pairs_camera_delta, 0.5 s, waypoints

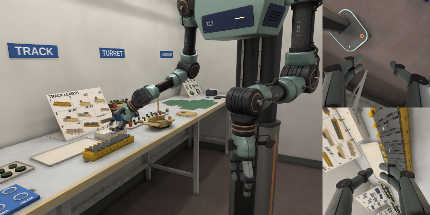R -250 93 1175, -71 61 35, 43 77 -48, 14, tips 0 -16 146, 12 15 147, -12 15 146. L 227 211 639, 6 97 22, -6 22 -97, 62, tips 0 40 146, 12 -39 147, -12 -39 147. Base. Camera 441, -3 -98 -20

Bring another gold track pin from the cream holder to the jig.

R: position x=+1 y=-18 z=+80 rotation rx=-26.8 ry=+34.0 rz=+18.2 grip=-1 thumb thumb_x=+0 thumb_y=+0 thumb_z=-1 index index_x=+0 index_y=+0 index_z=+0 middle middle_x=+0 middle_y=+0 middle_z=+0 | L: position x=+0 y=+0 z=+0 grip=-1 thumb thumb_x=+0 thumb_y=+0 thumb_z=+0 index index_x=+0 index_y=+1 index_z=+0 middle middle_x=+0 middle_y=+0 middle_z=+0 | base forward=+0 left=+0 turn_left=+0.0
